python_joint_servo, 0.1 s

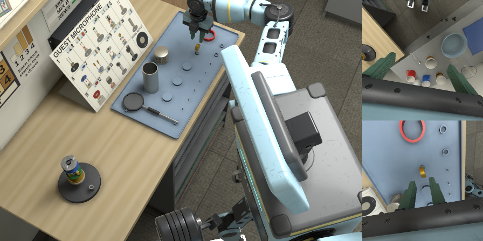R joints 104 129 -105 88 87 -80 -87, 39 -742 110, -1 1 -100, -74 68 1, 28. L joints 120 33 -68 107 -61 115 -96, 336 144 454, 0 0 -100, 0 100 0, 110. Torso joints 510. Base. Camera 388 359 1464, -12 -48 -87, -97 24 1
right.servo_j([1.821, 2.246, -1.832, 1.544, 1.525, -1.390, -1.517])
right.gripper.move(0.028)
left.servo_j([2.095, 0.580, -1.178, 1.865, -1.063, 2.011, -1.678])
left.gripper.move(0.110)
torso.move(0.510)
base.move(0.000, 0.000, 0.000)

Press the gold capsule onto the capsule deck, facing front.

right.servo_j([1.824, 2.250, -1.848, 1.536, 1.518, -1.369, -1.546])
